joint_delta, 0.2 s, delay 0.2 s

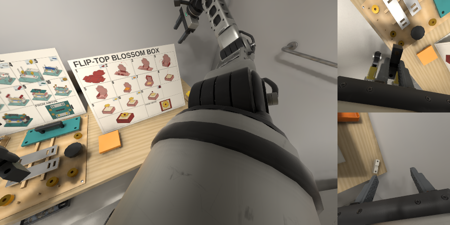R joints 147 99 -105 65 -106 85 -88, 336 -745 268, 59 -23 -77, 56 -56 60, 74. L joints 111 15 -96 95 110 -88 78, 401 0 197, 1 0 -100, 0 -100 0, 19. Torso joints 356. Base. Head -65 47. Camera 74 -72 424, 29 -62 -73, -90 -43 0

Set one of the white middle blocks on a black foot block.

R480515465445550431610500 L500500500500500500500481
